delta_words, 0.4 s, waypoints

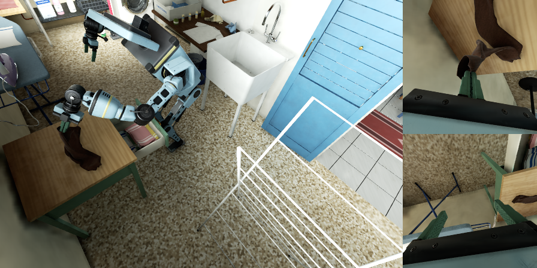R -673 844 1214, -32 91 -26, 63 0 -78, 110. L -592 834 585, -46 81 -37, 89 43 -15, 2. Base. Camera 1806, 8 81 59, 100 -10 0

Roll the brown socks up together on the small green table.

R right 0 L left 1 down 2 away 3 tipaway 6 ccw 10 tipleft 5 open 1
